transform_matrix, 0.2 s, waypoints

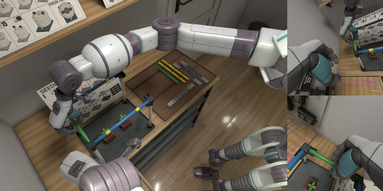R 842 -14 303, -16 -16 -97, 68 70 -22, 20, tips 21 38 153, 34 79 155, 9 79 155. L 698 200 437, 0 0 -100, -94 34 0, 36, tips 21 -30 154, 34 -86 155, 9 -86 154. Base. Camera 532 303 1003, 4 -57 -82, -100 -6 -1
right matrix: -0.718 0.678 -0.157 0.842 0.696 0.700 -0.159 -0.014 0.002 -0.224 -0.975 0.303; gripper: 0.020; thumb: 0.021 0.038 0.153; index: 0.034 0.079 0.155; middle: 0.009 0.079 0.155
left matrix: -0.341 -0.940 0.004 0.698 -0.940 0.341 0.003 0.200 -0.004 -0.002 -1.000 0.437; gripper: 0.036; thumb: 0.021 -0.030 0.154; index: 0.034 -0.086 0.155; middle: 0.009 -0.086 0.154
base: 0.000 0.000 0.000

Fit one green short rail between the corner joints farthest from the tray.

right gripper: 0.024; thumb: 0.022 0.036 0.153; index: 0.034 0.080 0.155; middle: 0.009 0.080 0.155
left thumb: 0.021 -0.029 0.154; index: 0.034 -0.087 0.155; middle: 0.008 -0.086 0.154
